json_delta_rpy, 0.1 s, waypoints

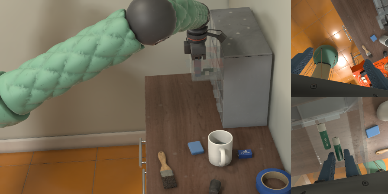R 849 -375 224, 0 0 -100, -71 -70 0, 20. L 730 -133 550, 0 0 -100, 0 -100 0, 110. Camera -275 -1305 1065, 57 62 -54, 70 -71 -7

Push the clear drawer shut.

{"right": {"position": {"x": 0.7, "y": 0.1, "z": 6.3}, "rotation": {"roll": 0.4, "pitch": 0.1, "yaw": 0.1}}, "left": {"position": {"x": 0.0, "y": -0.1, "z": -0.4}, "rotation": {"roll": -0.1, "pitch": 0.0, "yaw": 0.0}}}
